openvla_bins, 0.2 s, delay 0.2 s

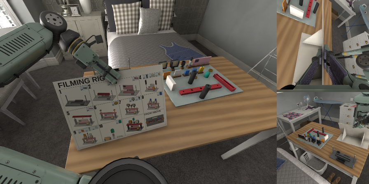R -95 -58 453, 72 60 34, 24 25 -94, 3. Base. Head -12 46. Camera 530, 0 -70 -72

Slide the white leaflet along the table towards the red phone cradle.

128 125 125 128 128 128 0 128 128 128 128 128
